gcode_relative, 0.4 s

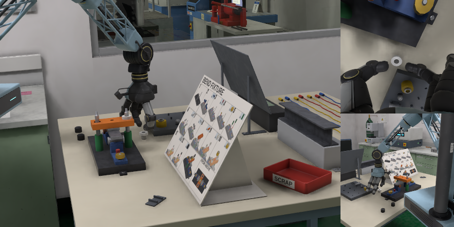R 649 181 46, 0 0 -100, -59 81 -1, 39, tips 0 -33 158, 30 123 158, 0 30 160, -30 123 159. Base. Camera 1009 -1709 642, -13 95 -27, 99 12 -4

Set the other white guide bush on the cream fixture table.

G91 G1 X-7.2 Y-46.3 Z89.0 A0.2 B0.1 C-4.8 S38.5
M100 (ring) 0.0 0.9 -0.7
